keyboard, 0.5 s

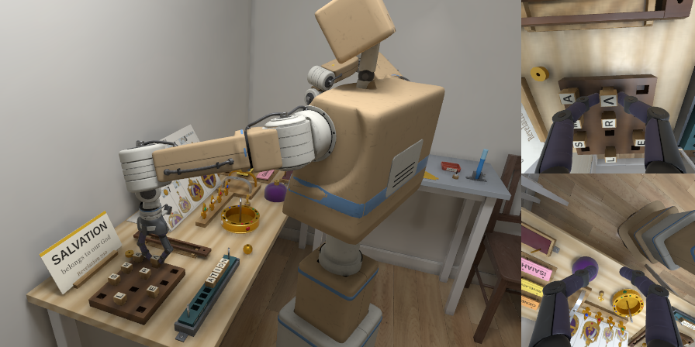R 214 506 1265, 0 100 0, 16 0 -99, 34, tips 0 -26 146, 0 25 147. L -282 670 829, 0 100 0, 94 0 -33, 21, tips 0 20 146, 0 -18 146. Base. Camera 725, 2 42 91, 100 -4 0

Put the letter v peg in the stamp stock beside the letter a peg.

R> x1 L> d47 r44 s27 e29 x16 thumb 0 -12 -7 index 0 14 -11
